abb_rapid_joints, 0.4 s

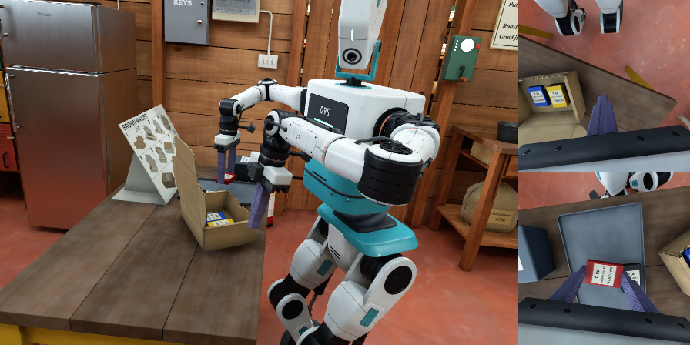R joints 88 85 -97 131 -96 83 -94, 318 -348 63, 0 0 -100, 64 77 0, 77. L joints 90 43 -87 127 84 -86 90, 380 121 121, 15 -9 -98, -10 99 -10, 0. Torso joints 319. Base. Camera 681 860 541, -36 -87 -34, -93 35 8
T_ROB_R: MoveAbsJ [87.6,85.0,-96.7,130.7,-96.3,83.1,-94.0], vmax, fine, tool0;
T_ROB_R: g_MoveTo 77.1;
T_ROB_L: MoveAbsJ [89.9,43.4,-87.3,127.0,83.5,-86.1,90.1], vmax, fine, tool0;
T_ROB_L: g_MoveTo 0.0;
Set_torso [319.0];
Set_base [0.0,0.0,0.0];

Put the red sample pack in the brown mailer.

T_ROB_R: MoveAbsJ [95.8,69.8,-96.5,128.3,-89.0,88.3,-63.0], vmax, fine, tool0;
T_ROB_R: g_MoveTo 67.4;
T_ROB_L: MoveAbsJ [89.2,43.4,-87.0,127.0,83.1,-86.3,90.0], vmax, fine, tool0;
Set_torso [320.7];
